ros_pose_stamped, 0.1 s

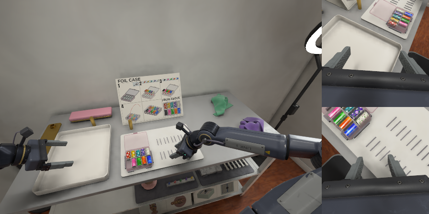R 427 -176 839, 34 42 -84, 77 -64 -1, 54. L 472 283 915, 32 -69 -64, -91 -42 0, 110. Base. Camera 56 -20 1414, 77 -18 -61, -23 -97 0
right_pose: {position: {x: 0.4274, y: -0.1764, z: 0.8392}, orientation: {x: -0.869, y: -0.406, z: -0.254, w: 0.122}}
right_gripper: {position: 0.0545}
left_pose: {position: {x: 0.4717, y: 0.2829, z: 0.9152}, orientation: {x: 0.765, y: -0.486, z: 0.356, w: 0.228}}
left_gripper: {position: 0.1100}
base: {forward: 0.0000, left: 0.0000, turn_left: 0.000}

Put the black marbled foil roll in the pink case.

right_pose: {position: {x: 0.4232, y: -0.2320, z: 0.8304}, orientation: {x: -0.905, y: -0.323, z: -0.259, w: 0.096}}
left_pose: {position: {x: 0.4718, y: 0.2830, z: 0.9150}, orientation: {x: 0.765, y: -0.485, z: 0.356, w: 0.228}}
base: {forward: 0.0002, left: 0.0002, turn_left: 0.000}
